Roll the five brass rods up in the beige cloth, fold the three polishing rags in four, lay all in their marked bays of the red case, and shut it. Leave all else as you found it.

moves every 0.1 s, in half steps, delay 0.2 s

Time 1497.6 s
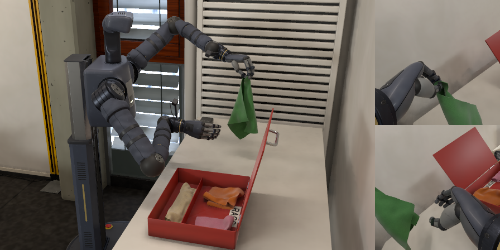C522 R529684699589523540544481412040t515519624i521574625m504574625r487575622l472577609e465693625 L567635726542583463426555539000t515457623i520446626m504447625r488453622l473450609e483593818

R496496498500494500500e482506489 L495498499500526500500
R496496498502494499500e483506491 L496500498500526500500
R497496499502494499500 L495498496500524500500
R497496499502494499500 L495500496498524501500
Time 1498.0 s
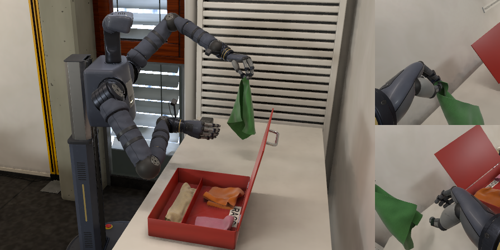C522 R528683699587523544548482414040t515519624i521574625m504574625r487575622l472577609e461695623 L565635726534583456436555553000t515457623i520446626m504447625r488453622l473450609e480588815

R497496499502492499500 L497498499498526501500e507500489
R497496499502492499500 L496500500500526500500
R498496501502494499500 L496502500500524500500e514514497
R497496499502494499500 L495500496500524500500
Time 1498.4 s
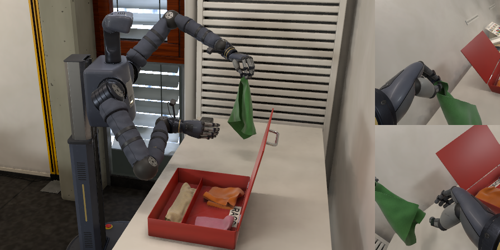C522 R528682699584521549553482417040t515519624i521574625m504574625r487575622l472577609e459694621 L564634725525582449447556564000t515457623i520446626m504447625r488453622l473450609e480584809

R499494498502494499500 L495500496500526500500e520520498
R499494498503494501500 L495500496500526500500e523526503
R498496501501494502500 L496500500500526500500e524530502
R498496501500494500500 L496500500500526500500e523530500
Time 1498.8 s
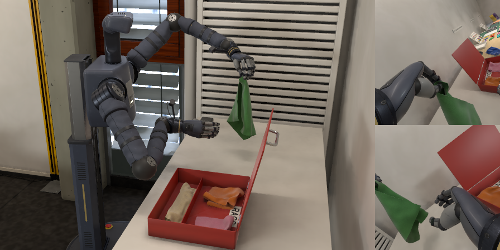C522 R527681699582520553556483419040t515519624i521574625m504574625r487575622l472577609e458692618 L563635724515583446461555573000t515457623i520446626m504447625r488453622l473450609e483587808

R498496501502492499500 L496500498500524500500e527532499
R497496499502492499500 L495500496500524500500e528532496
R499496498502494499500 L495500496500526500500e527534491
R500496500500494500500 L495498496498526501500e528536489
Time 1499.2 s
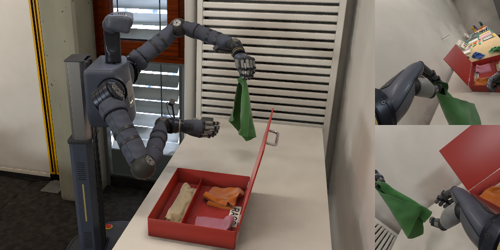C522 R527680699579520558561484422040t515519624i521574625m504574625r487575622l472577609e457690615 L561635724504583444476555580000t515457623i520446626m504447625r488453622l473450609e488594808

R499496503500492500500 L495500496498524501500e529536486
R498494501502494499500 L495500496500524500500e527536482
R498494501503494501500 L495500496500526500500
R500496500503492501500 L495500496500526500500e526536469
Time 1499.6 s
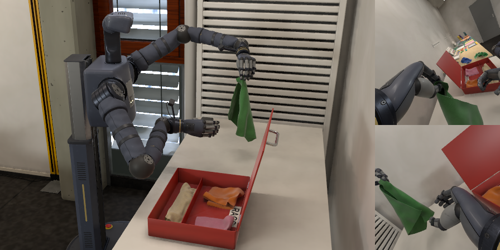C522 R527679699576519562565484425040t515519624i521574625m504574625r487575622l472577609e456688613 L560635723493582444491556583000t515457623i521446626m504447625r488453622l473450609e494601806

R500496500502492499500 L494500494500526500500
R500494500502494499500 L495500496500524500500
R499494503500494500500 L494500494500526500500
R499496503500494500500 L494500494500526500500
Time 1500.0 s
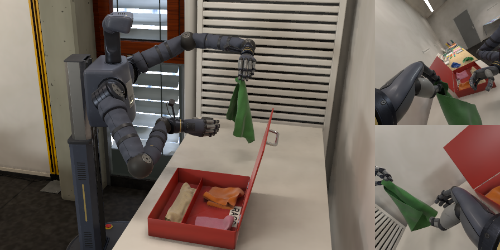C522 R526678700573518566568486428040t515519624i521574625m504574625r487575622l472577609e455686611 L558635722483582446508556583000t515457623i521446626m504447625r488453622l473450609e500609800

R500498500502494499500 L495500496500520500500
R500498500 L496500498501514502500
hold
L497500499500502500500
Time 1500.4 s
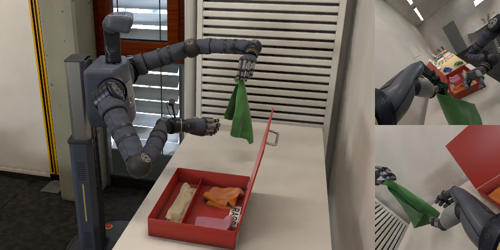C522 R527678700570517569571486431040t515519624i521574625m504574625r487575622l472577609e454685609 L557635721474583450521556580000t515457623i521446626m504447625r488453622l473450609e504615788

L498500501
hold
hold
hold
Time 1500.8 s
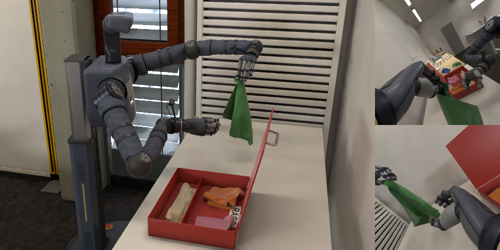C522 R526677700570517569571486431040t515519624i521574625m504574625r487575622l472577609e454685609 L557635721473583451523555580000t515457623i521446626m504447625r488453622l473450609e505617785

hold
hold
hold
hold
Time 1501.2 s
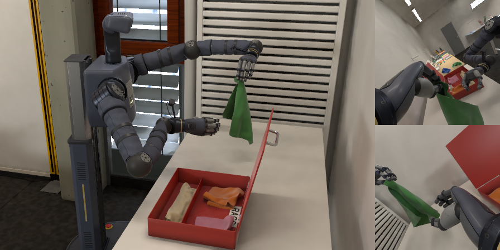C522 R526677700570517569571486431040t515519624i521574625m504574625r487575622l472577609e454685609 L557635721473583451523555580000t515457623i521446626m504447625r488453622l473450609e505617785

hold
hold
hold
hold
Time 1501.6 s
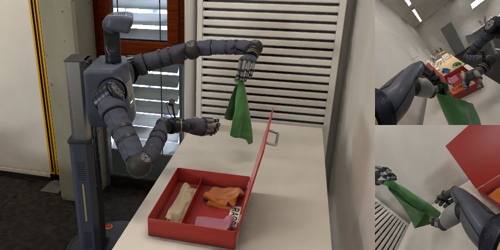C522 R526677700570517569571486431040t515519624i521574625m504574625r487575622l472577609e454685609 L557635721473583451523555580000t515457623i521446626m504447625r488453622l473450609e505617785

hold
hold
hold
hold
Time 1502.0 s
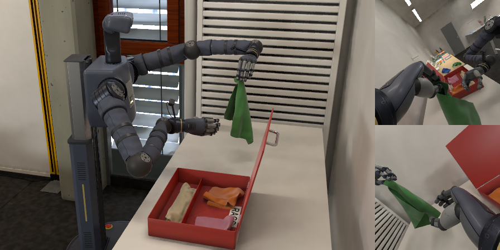C522 R526677700570517569571486431040t515519624i521574625m504574625r487575622l472577609e454685609 L557635721473583451523555580000t515457623i521446626m504447625r488453622l473450609e505617785

hold
hold
hold
hold
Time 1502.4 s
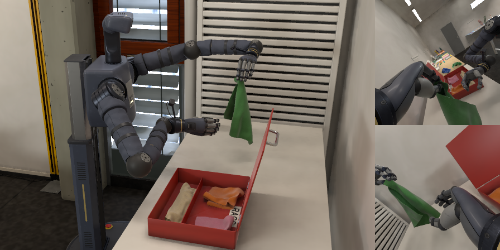C522 R526677700570517569571486431040t515519624i521574625m504574625r487575622l472577609e454685609 L557635721473583451523555580000t515457623i521446626m504447625r488453622l473450609e505617785

hold
hold
R504496507499498503500
R507492517499498505500
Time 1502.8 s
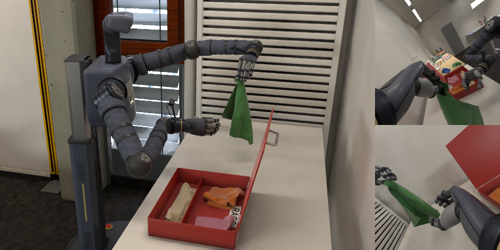C522 R526677700570517569571486431040t515519624i521574625m504574625r487575622l472577609e454685609 L557635721473583451523555580000t515457623i521446626m504447625r488453622l473450609e505617785

R511488524496498509500
R515488531495498512500
R516488532498498513500e544492528
R518490531498498513500 Le502506503
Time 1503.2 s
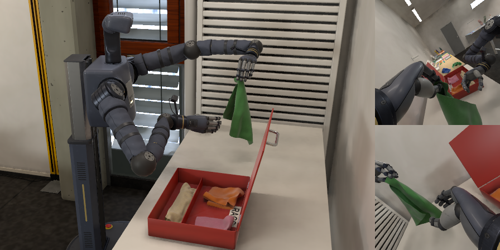C522 R528676704568522570573488433040t515519624i521574625m504574625r487575622l472577609e458685611 L557635721473583451523555580000t515457623i521446626m504447625r488453622l473450609e505617785

R519494529495496512500
R519496529495496512500
R519496529497498511500
R519498529498498508500
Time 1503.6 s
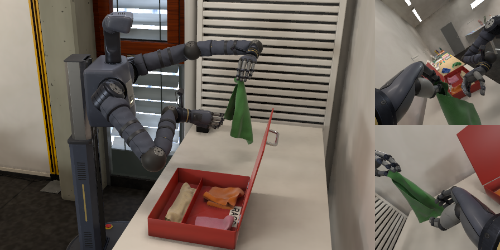C522 R532674711564530571575494435040t515519624i521574625m504574625r487575622l472577609e467683617 L557635721473583451523555580000t515457623i521446626m504447625r488453622l473450609e505618785

R520504528498500504500
R521508525
R521512525500500500500e517502525
R521512525e515500522
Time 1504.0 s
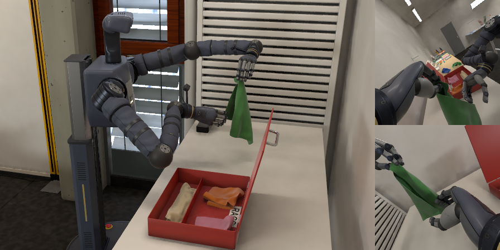C522 R537675717562534571576497435040t515519624i521574625m504574625r487575622l472577609e473683624 L557635721473583451523555580000t515457623i521446626m504447625r488453622l473450609e505618785

R518512520
R511510515
R504506507
hold
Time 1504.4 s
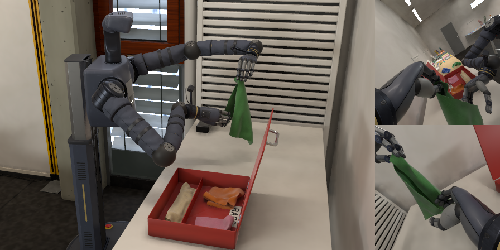C522 R541678722562534571576497435040t515519624i521574625m504574625r487575622l472577609e476684629 L557635721473583451523555580000t515457623i521446626m504447625r488453622l473450609e505617785

hold
hold
hold
hold
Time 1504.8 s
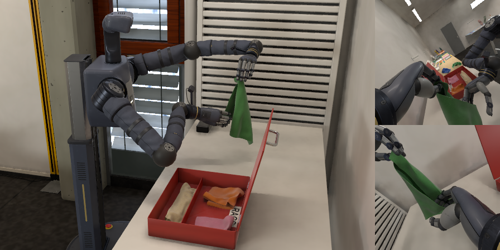C522 R541678722562534571576497435040t515519624i521574625m504574625r487575622l472577609e476685630 L557635721473583451523555580000t515457623i521446626m504447625r488453622l473450609e505617785

hold
hold
hold
hold
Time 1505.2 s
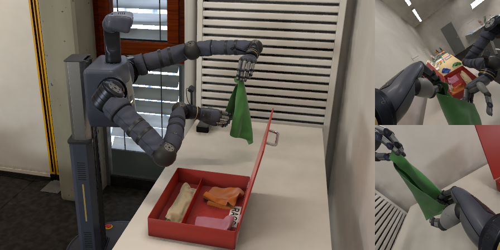C522 R541678722562534571576497435040t515519624i521574625m504574625r487575622l472577609e476685630 L557635721473583451523555580000t515457623i521446626m504447625r488453622l473450609e505617785

R501500497t500505500i500495500m500495500r500494500l500496500
R501500495t500512500i500489500m500488500r500487500l500489500
R502500492t500512500i500489500m500488500r500487500l500488500
R501500490t500511500i500488500m500488500r500488500l501488500
R500500493i500495500m500495500l501494500
R500500496t500502500i500495500m500496500l500495500
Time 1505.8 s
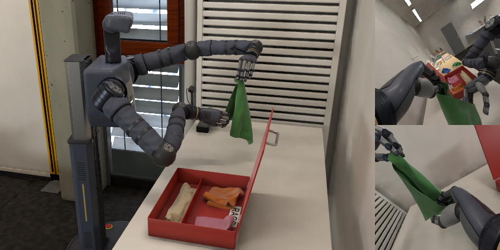C522 R542678721562534571576497435021t515528624i521565625m504565625r487564622l472568610e476684629 L557635721473583451523555580000t515457623i521446626m504447625r488453622l473450609e505617785

R501500497t500503500m500498500
Rt501508498i500494499m500497499
Rt500502500i500499500m500499500
Rt501508497i500495498m500497499r500494500l500496500
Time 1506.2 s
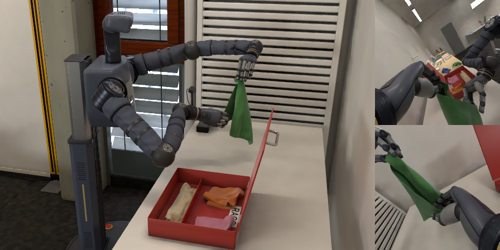C522 R542678720562534571576497435009t515534624i521558625m504558625r487558622l472560610e475684628 L557635721473583451523555580000t515457623i521446626m504447625r488453622l473450609e505617785

Rt499498501i500502500m500501500r500500499l501500500
Rm500501500
Rt499496501i500503501
Rt500498501i500501501l500501500
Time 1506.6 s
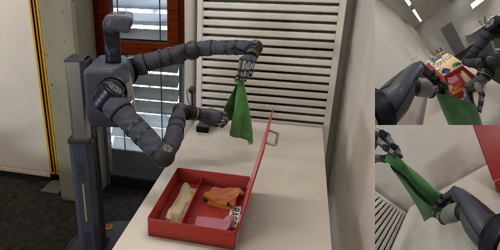C522 R542678720562534571576497435001t516540623i521555624m504556625r487554622l472557610e475684628 L557635721473583451523555580000t515457623i521446626m504447625r488453622l473450609e505617785

hold
hold
Rt500504500i500496500m500497500r500498501l500496500
Rt500506500i500494500m500496501r500496501l500494500
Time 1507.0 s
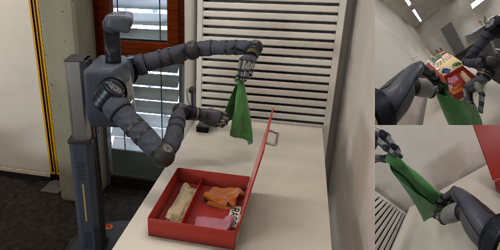C522 R542678720562534571576497435007t515536625i521558626m504557625r487557621l473560610e475684628 L557635721473583451523555580000t515457623i521446626m504447625r488453622l473450609e505617785

Rt500506499i500494499m500495500r500496500
Rt500506500i500493499m500495500r500494500l500494500
Rt500507499i500493498m500494499r500494500l500494500
Rr500495500
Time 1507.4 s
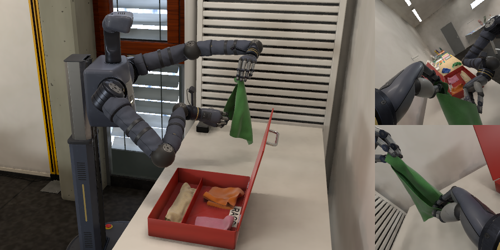C522 R542678720562534571576497435000t515539625i521554626m504554626r487554622l473555610e475684628 L557635721473583451523555580000t515457623i521446626m504447625r488453622l473450609e505617785

Ri499495499m500498499r500496500
Rt502515495i499492497m500496498
Rt503522491i498487495m501494496
Rt503526490i498486495m501493497
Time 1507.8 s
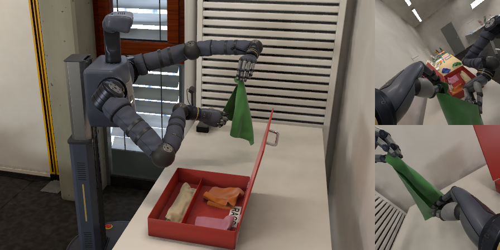C522 R542678720562534571576497435000t514539626i522552626m504551626r487548622l472549610e475684628 L557635721473583451523555580000t515457623i521446626m504447625r488453622l473450609e505617785

Rm501493497
hold
hold
hold
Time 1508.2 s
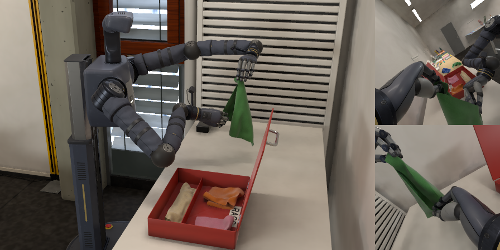C522 R542678720562534571576497435000t513540625i521551626m504551626r487547622l472549610e475684628 L557635721473583451523555580000t515457623i521446626m504447625r488453622l473450609e505617785

hold
hold
hold
hold
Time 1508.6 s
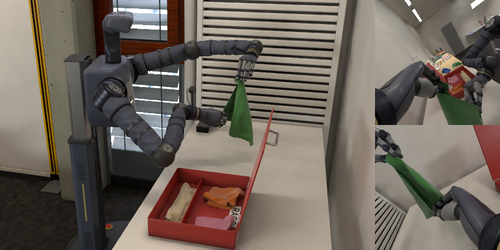C522 R542678720562534571576497435000t513540625i520552626m504551626r487547622l472549610e475684628 L557635721473583451523555580000t515457623i521446626m504447625r488453622l473450609e505617785

hold
hold
hold
hold
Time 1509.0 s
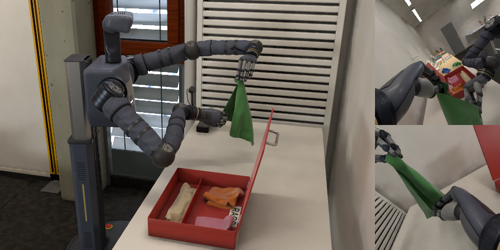C522 R542678720562534571576497435000t513540625i520552626m504551626r487547622l472549610e475684628 L557635721473583451523555580000t515457623i521446626m504447625r488453622l473450609e505617785

hold
hold
hold
hold
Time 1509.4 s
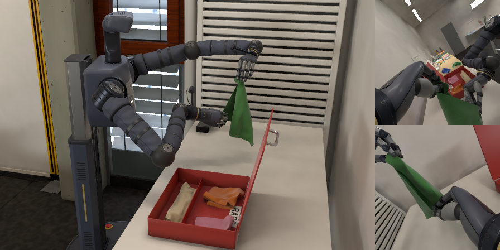C522 R542678720562534571576497435000t513540625i520552626m504551626r487547622l472549610e475684628 L557635721473583451523555580000t515457623i521446626m504447625r488453622l473450609e505617785

hold
hold
hold
hold
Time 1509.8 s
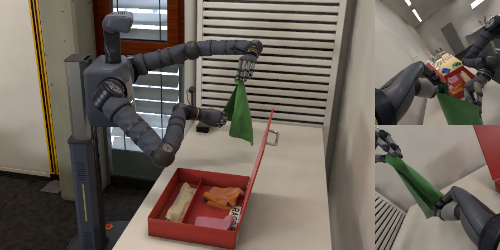C522 R542678720562534571576497435000t513540625i520552626m504551626r487547622l472549610e475684628 L557635721473583451523555580000t515457623i521446626m504447625r488453622l473450609e505617785

hold
R501492497494500501500 L504498511500498500500
R502484492489498504500 L512500525501494502500
R505474488482496505500 L517502538502490503500
R507468484476496507500e524454489 L521504548500486504500
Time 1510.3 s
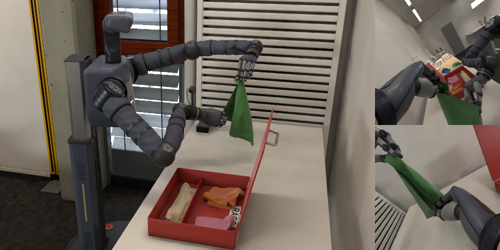C522 R542678720562536570576496435000t513540625i520552626m504551626r487547622l472549610e476683628 L557635722473583450522555580000t515457623i521446626m504447625r488453622l473450609e505618786

R507466484473496509500e527446491 L520504551500486504500
R509466483473498509500e527446494 L518504547500486504500
R511464482473498506500 L517506538502486503500
R511464482474496508500 L515506535502486503500
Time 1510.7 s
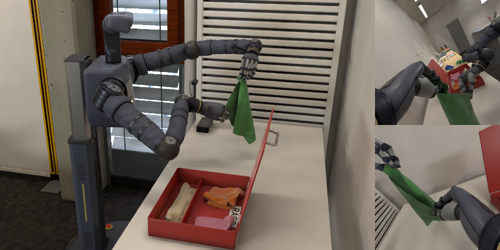C522 R543672717557550565578489439000t513540625i520552626m504551626r487547622l472549610e480674626 L562635731475582449513555582000t515457623i521446626m504447625r488453622l473450609e505618791

R512466484474496508500 L512506530500486504500
R511466487474496508500 L509510525500486504500
R511464487473496509500 L510514522501486506500
R514464485473496509500 L509516520501486506500
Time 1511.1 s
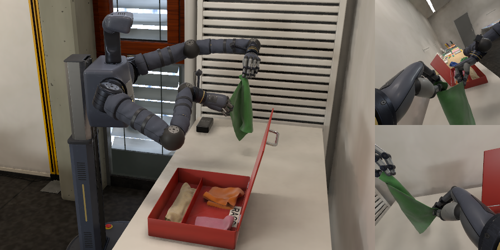C522 R546665712553565555581482444000t513540625i520552626m504551626r487547622l472549610e485664625 L565637739478582447502555583000t515457623i521446626m504447625r488453622l473450609e504618798

R516464484473496506500e514448504 L510522517500488507500
R513464483473496506500e512448505 L509526516500488507500
R514466485474498508500e512452509 L506530515500486507500
R515466487474498508500 L505530513500486507500
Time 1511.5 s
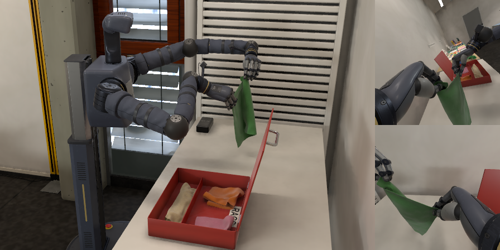C522 R548658709547578542584476451000t513541625i520552626m504551626r487547622l472549610e488653626 L568640744480581445491555583000t515457623i521446626m504447625r488453622l473450609e502619804

R516464488474496508500 L505532513501488506500
R517466490474496508500 L505534509501488506500
R518468492473496506500 L505534504500486509500
R519468496473498506500 L503532501499484510500
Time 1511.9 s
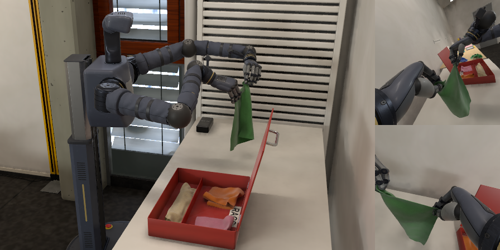C522 R552650705541587526586472458000t513541625i520552626m504551626r487547622l472549610e491643629 L569648746481580443480554582000t515457623i521446626m504447625r488453622l473450609e500620810

R518468499474498508500 L501532497498484513500
R520468498474496508500 L500534493496482514500
R520468498473496506500 L499536487497480515500
R520470498475498505500 L499536482497482515500
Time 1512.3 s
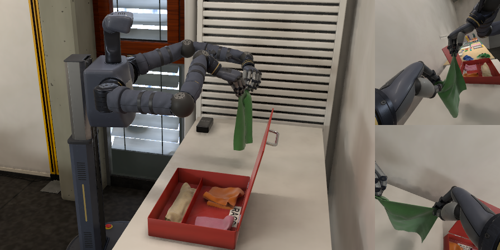C522 R556644703535593509589470466000t513541625i520552626m504551626r487547622l472549610e494634635 L570655746481578440466552578000t515457623i521446626m504447625r488453622l473450609e499622815

R515476498480498505500 L497530483497486511500
R511482499486498503500 L498524488498488508500
Lt502484494
R502494496497500499500
